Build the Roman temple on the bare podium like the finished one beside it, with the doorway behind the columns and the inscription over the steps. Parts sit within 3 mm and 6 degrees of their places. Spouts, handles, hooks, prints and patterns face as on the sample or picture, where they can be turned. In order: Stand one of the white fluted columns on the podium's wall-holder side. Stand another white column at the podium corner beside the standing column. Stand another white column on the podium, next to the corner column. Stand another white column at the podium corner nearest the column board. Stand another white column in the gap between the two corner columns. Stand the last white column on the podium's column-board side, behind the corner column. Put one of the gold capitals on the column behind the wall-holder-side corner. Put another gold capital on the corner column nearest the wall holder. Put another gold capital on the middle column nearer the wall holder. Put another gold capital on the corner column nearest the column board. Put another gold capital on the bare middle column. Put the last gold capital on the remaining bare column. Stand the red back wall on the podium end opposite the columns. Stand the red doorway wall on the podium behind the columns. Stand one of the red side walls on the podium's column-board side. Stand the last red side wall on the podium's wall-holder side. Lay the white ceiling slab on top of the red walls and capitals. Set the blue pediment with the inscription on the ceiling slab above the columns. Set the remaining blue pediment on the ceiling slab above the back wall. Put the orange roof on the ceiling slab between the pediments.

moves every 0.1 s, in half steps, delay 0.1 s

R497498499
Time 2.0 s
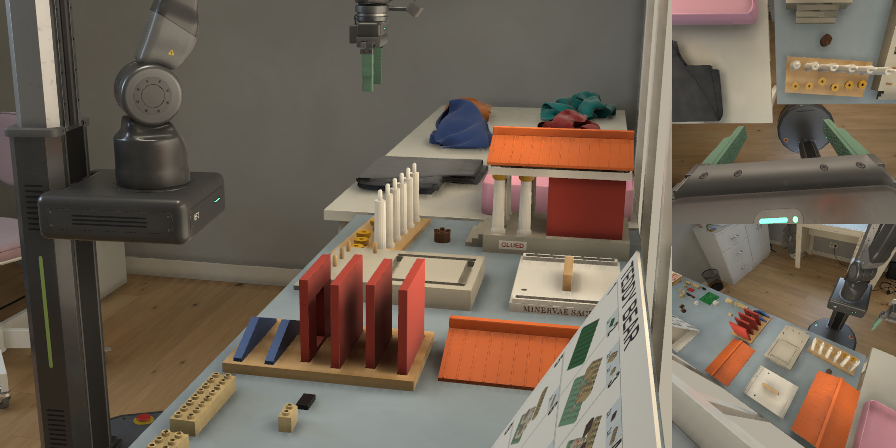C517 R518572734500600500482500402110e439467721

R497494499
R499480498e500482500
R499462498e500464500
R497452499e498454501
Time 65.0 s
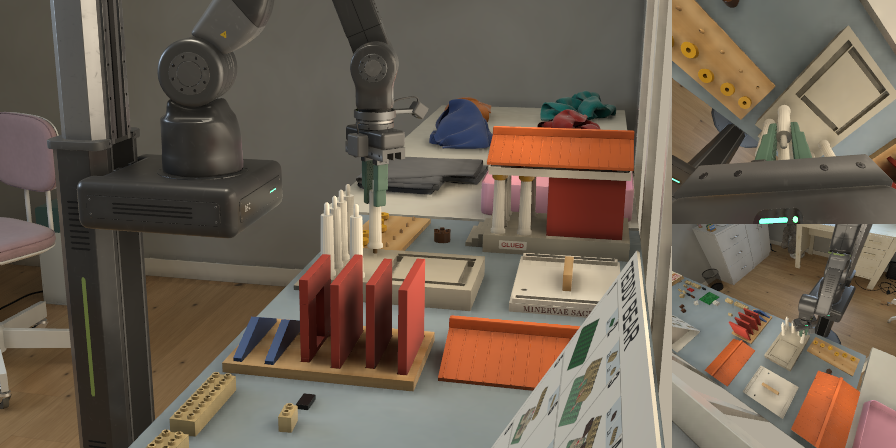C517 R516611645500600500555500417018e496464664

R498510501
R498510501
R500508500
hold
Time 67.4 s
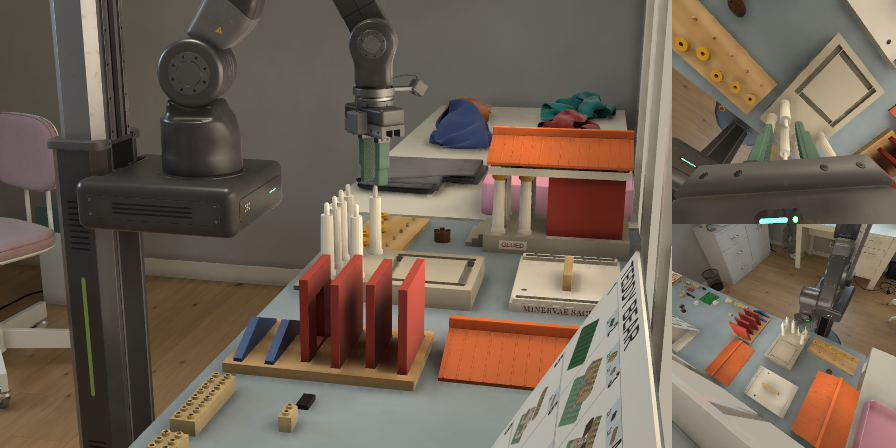C517 R516600645500600500554500416031e485457665

R496490511500540500503
R494496511500554500500
R492496517502564499504
R492496521502570499500
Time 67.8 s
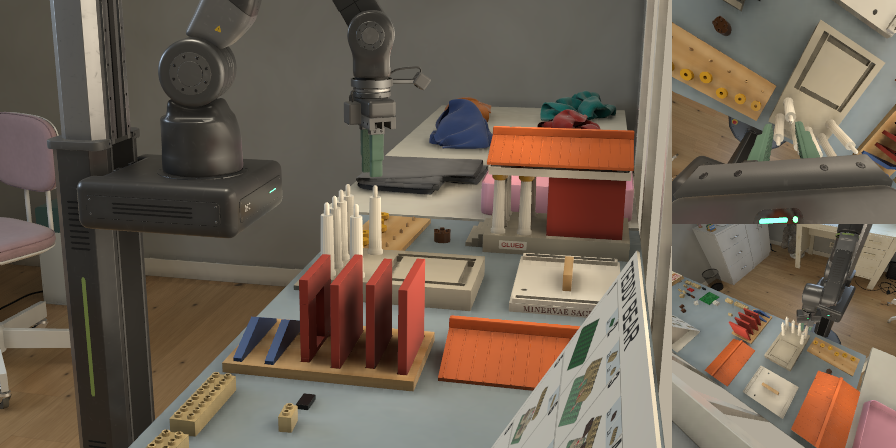C517 R515598648500600500524500403035e481455667

R490498522500572500500
R490500522500572500500
R490500522500572500503
R490500522500572500500
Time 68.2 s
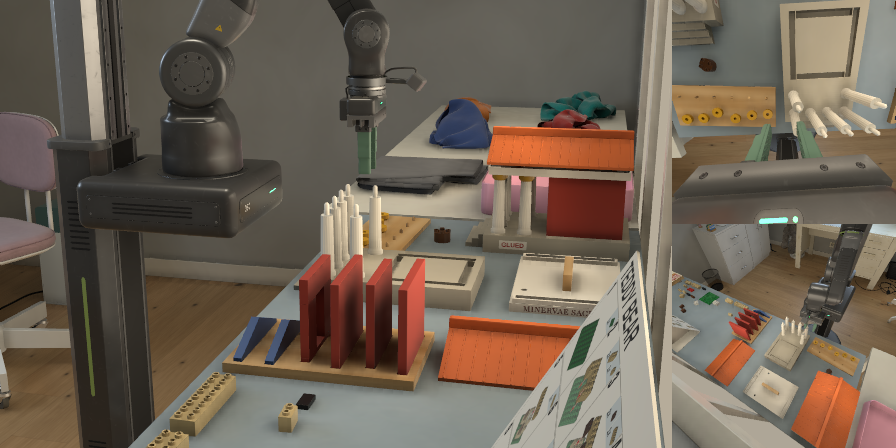C517 R513597653500600500472500404038e479454670

R490498522500572500500
R490498522500574500500
R490500522500574500503
R490500522502572499500
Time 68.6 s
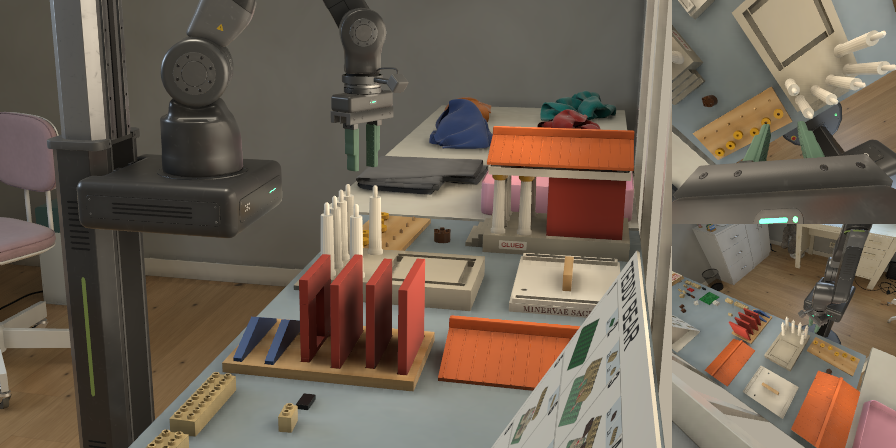C517 R511597657500600499427499432041e477454672

R490498522502572499500
R491500519500572500500
R491502519500570500500
R494504516500564500500
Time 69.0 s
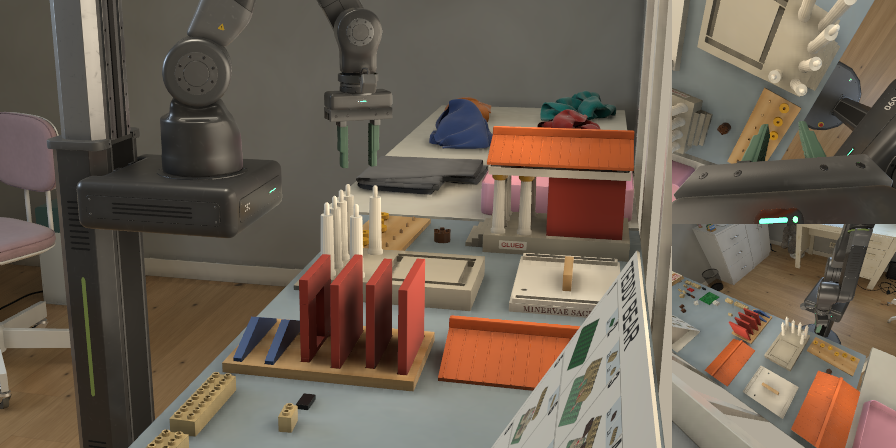C517 R509597662500600499402500479041e476453674

R494506511500554500503
R495508509500538500500
R497512508500526500500
R497532508
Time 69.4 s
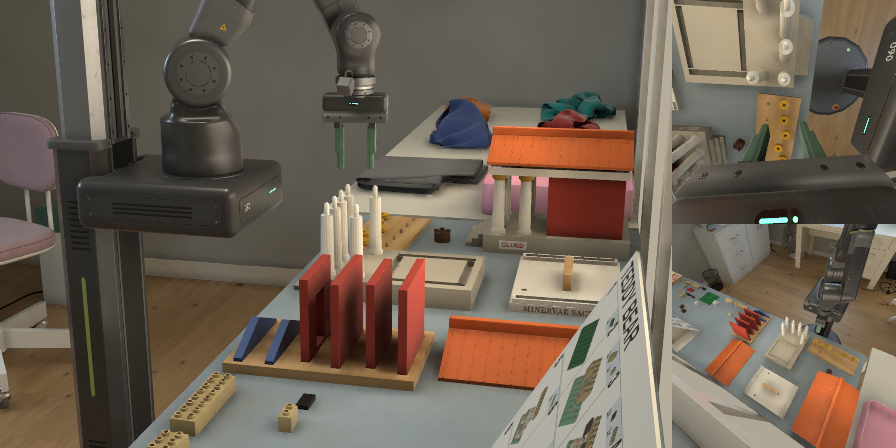C517 R508599664500600499401500514041e477454676

R496556506500504500500
R497580503
R498596501
R498596501
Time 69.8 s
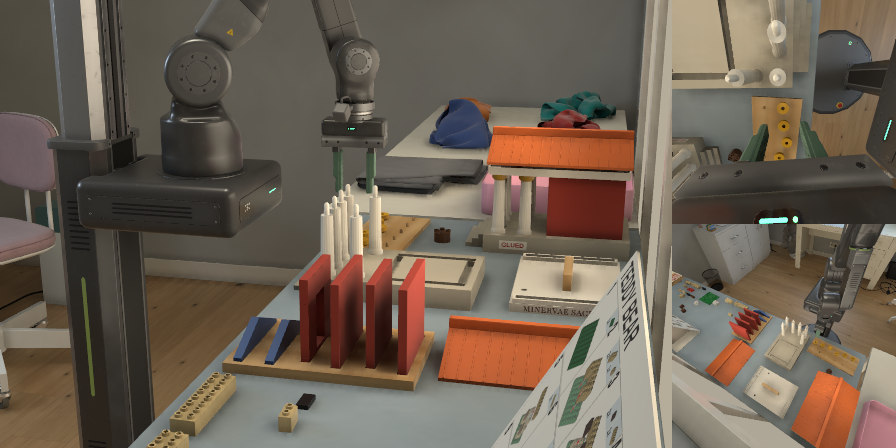C517 R508612665499600499402499518044e492461680

R500582500
R498558501
R496536502502500499500
R496516502
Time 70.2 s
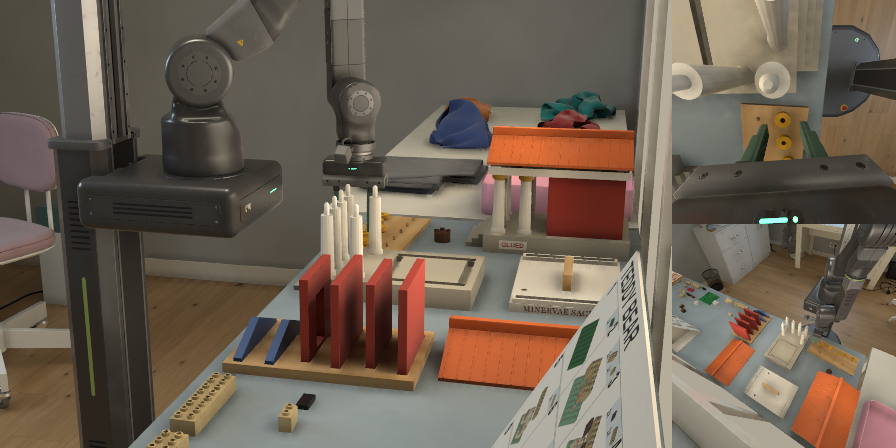C517 R508628666499600500402499518044e514478683

R498504501
hold
hold
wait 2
R501508497
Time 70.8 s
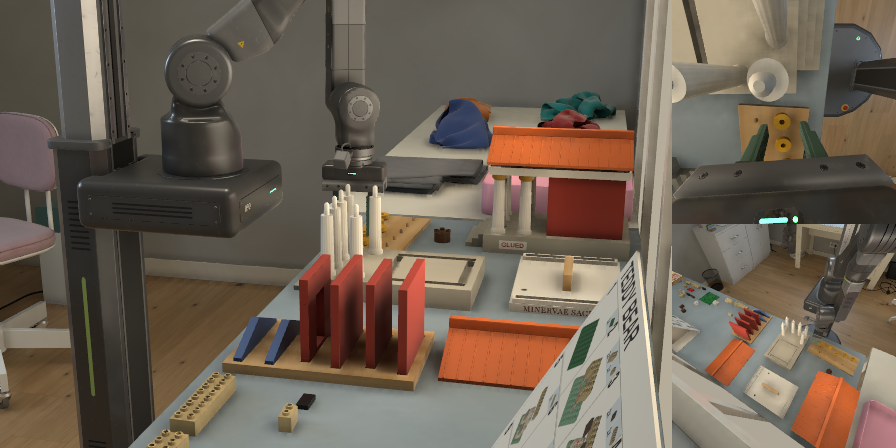C517 R508630666499600500402499518044e517481684

R503518497501500497500
R503526497
R501530497499500498500
R501526497
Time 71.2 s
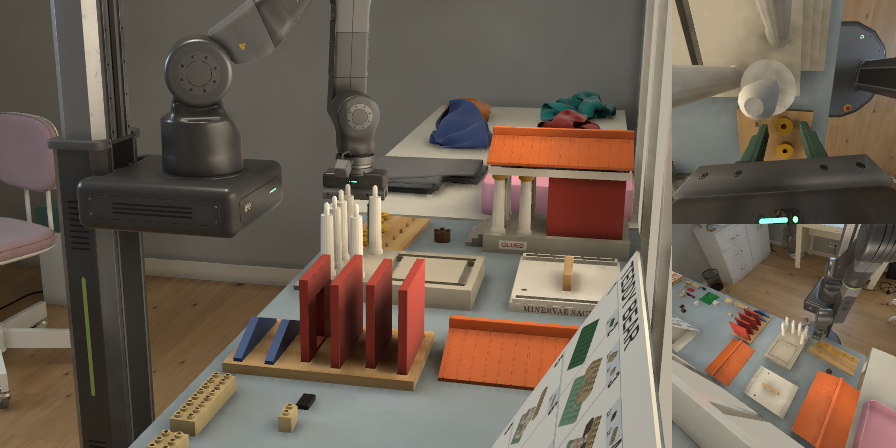C517 R508634665500600500402500518044e520485683

R499518498498500501500
R497508499
hold
hold
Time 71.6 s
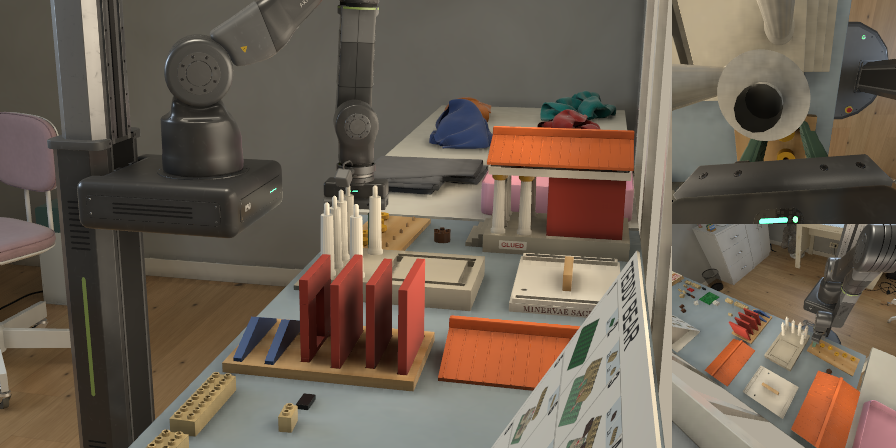C517 R509637665500600500402500517044e524489684

R500500500500500500460
R500500500500500500460
R497498499500500500460
R497498499
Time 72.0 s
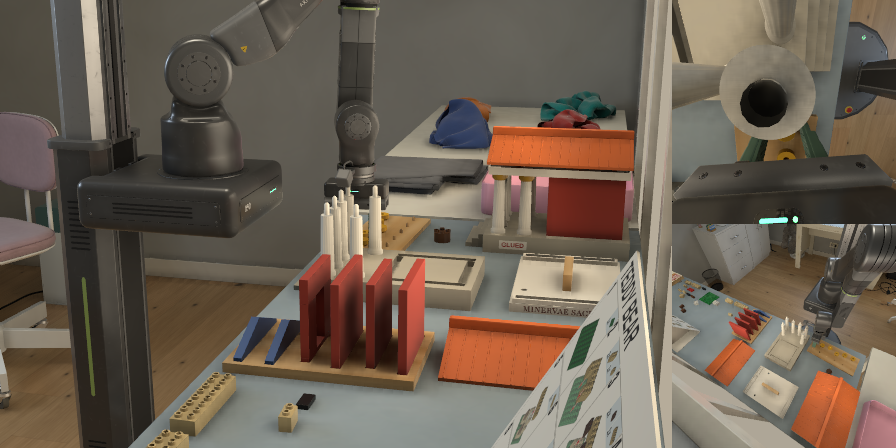C517 R509638665500600499402500517044e524489684

hold
R498500501499500498473
hold
hold
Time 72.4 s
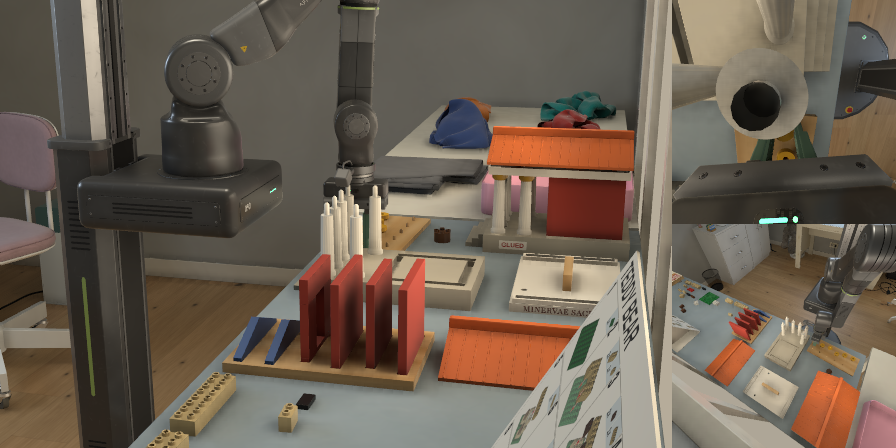C517 R509637665501600499402501517026e524489684

hold
hold
R499500498500500500500
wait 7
R499488498
R498472501
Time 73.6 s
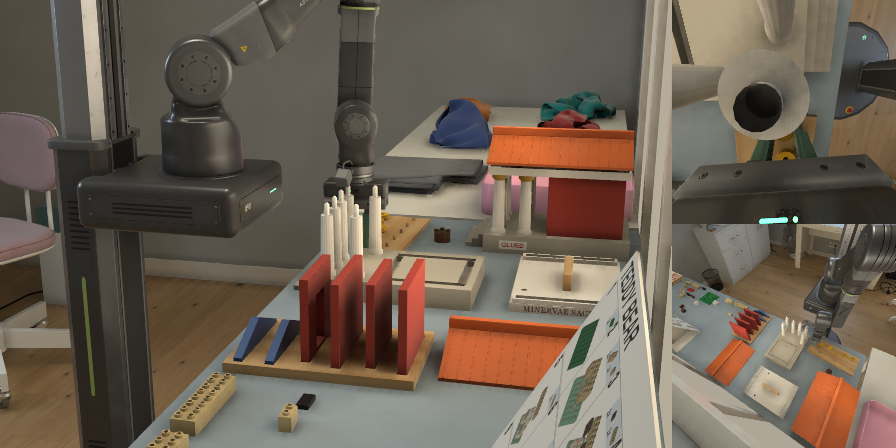C517 R509637665500600499402500517026e524489684

R498450501
R497430499500500500500
R497410497
R497398499
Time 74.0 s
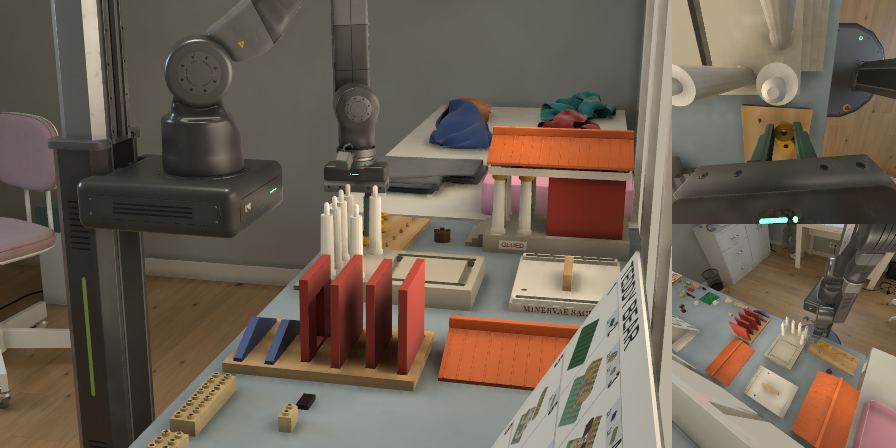C517 R509628665500600500402500517026e514478682

R497394497
R497398493
R498412475
R500430454500498500500
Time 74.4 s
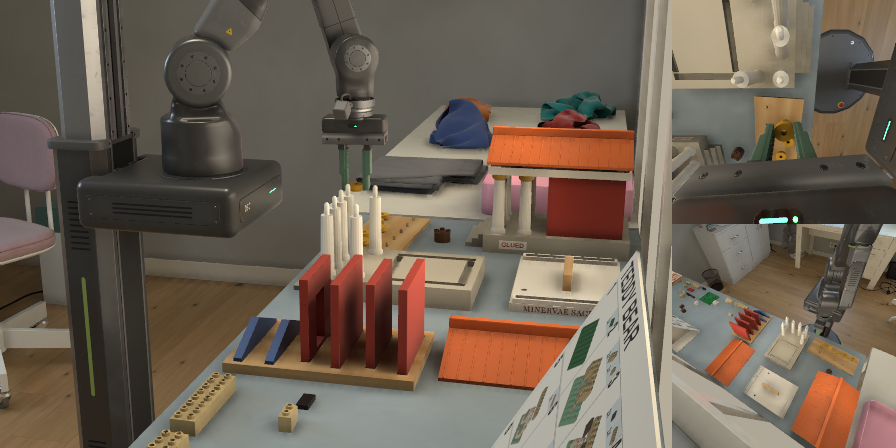C517 R508606664501600500402501517026e486458678

R500454428
R499472407499496503500
R499484396
R500486393498496501500
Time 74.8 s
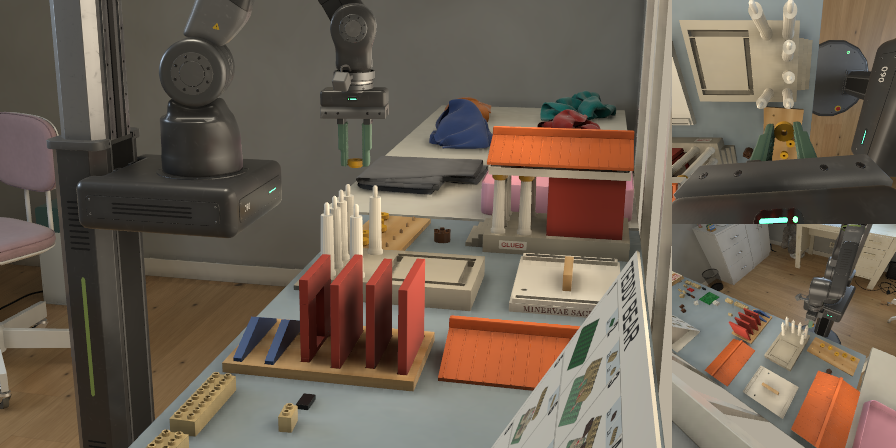C517 R508594650500600500401500516026e473452669

R498488394
R498488394498496501500
R499492402500496500500
R498500414500496500500
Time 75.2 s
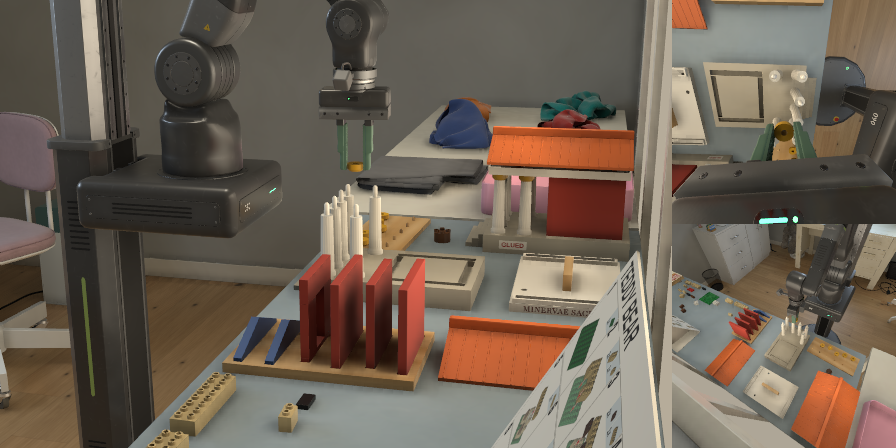C517 R508591628500600500401500513026e473453658

R498520435
R499536457
R500538480
R499530494
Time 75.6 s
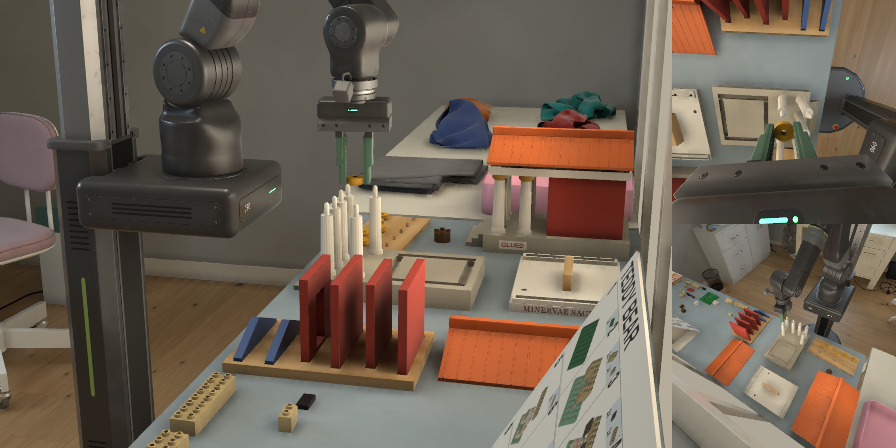C517 R508595613500600501401500512026e478456649

R498516501
hold
R499500503
hold
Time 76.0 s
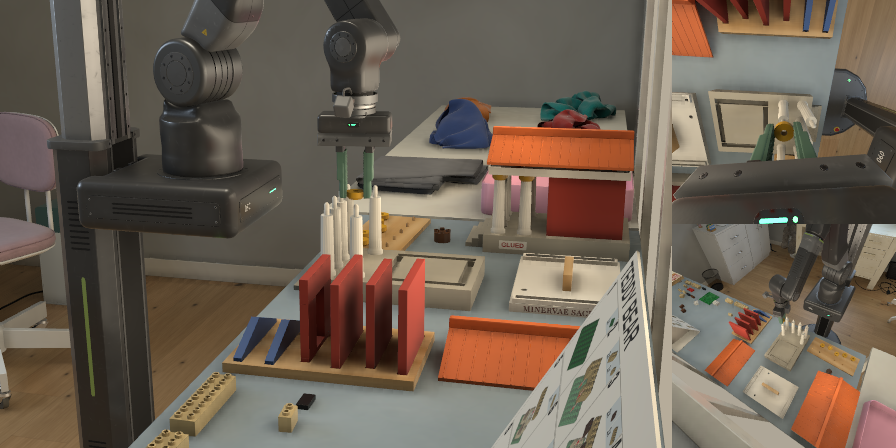C517 R508599612500600500401500512026e481458646

hold
hold
R499498503
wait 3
R501502502
R500506500
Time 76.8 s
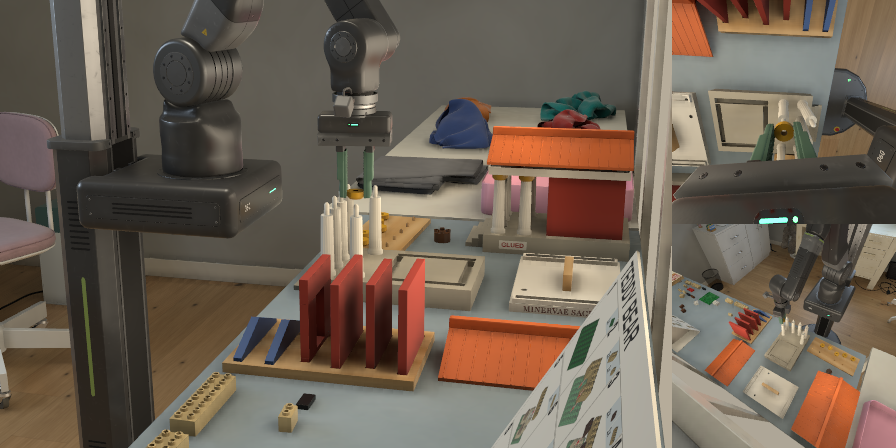C517 R508599613500600501401500512026e481458646

R500510500497498499500
R500510500
R501510502
R498510501
